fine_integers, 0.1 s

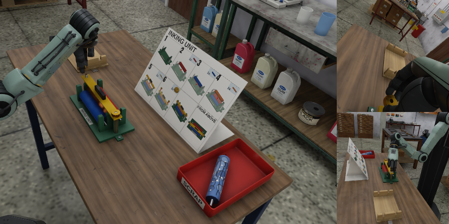R 524 -248 138, 1 0 -100, 92 40 0, 19, tips 20 38 149, 30 76 150, 7 76 150, -14 51 67. Camera -377 -648 776, 75 4 -66, 16 -98 12
52412,-24814,13785,17234,26206,29,1932,1994,3758,14852,3045,7597,15007,727,7602,14973,-1356,5145,6737

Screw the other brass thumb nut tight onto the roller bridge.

52005,-26274,13872,15127,27480,37,456,2261,6706,13691,2811,6028,14502,704,6169,14392,-1354,5149,6729
